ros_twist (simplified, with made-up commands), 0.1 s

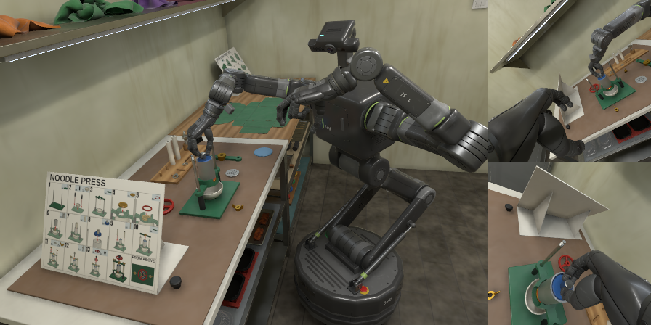R 601 -117 206, 0 0 -100, 100 0 0, 10, tips 15 33 124, 24 58 125, 6 58 125, -10 42 56, -22 41 51. L 440 236 384, 22 -20 -95, -71 64 -30, 66, tips 15 -6 124, 24 -87 125, 7 -88 125, -10 -41 66, -21 -39 60. Base. Camera 922 914 736, -37 -80 -48, -88 47 -10

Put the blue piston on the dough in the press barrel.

right_twist: {linear: {x: -0.001, y: -0.004, z: -0.009}, angular: {x: 0.00, y: 0.00, z: 0.00}}
right_gripper: {position: 0.000}
right_thumb: {thumb_x: -0.009, thumb_y: -0.041, thumb_z: 0.010}
right_index: {index_x: 0.001, index_y: 0.018, index_z: 0.004}
right_middle: {middle_x: -0.004, middle_y: 0.025, middle_z: 0.007}
right_ring: {ring_x: 0.000, ring_y: 0.000, ring_z: 0.000}
right_little: {little_x: 0.000, little_y: 0.000, little_z: 0.000}
left_twist: {linear: {x: 0.000, y: 0.000, z: 0.000}, angular: {x: 0.00, y: 0.00, z: 0.00}}
left_gripper: {position: 0.066}
left_thumb: {thumb_x: 0.000, thumb_y: 0.000, thumb_z: 0.000}
left_index: {index_x: 0.000, index_y: 0.000, index_z: 0.000}
left_middle: {middle_x: 0.000, middle_y: 0.000, middle_z: 0.000}
left_ring: {ring_x: 0.000, ring_y: 0.000, ring_z: 0.000}
left_little: {little_x: 0.000, little_y: 0.000, little_z: 0.000}
cmd_vel: {linear: {x: 0.000, y: 0.000}, angular: {z: 0.00}}
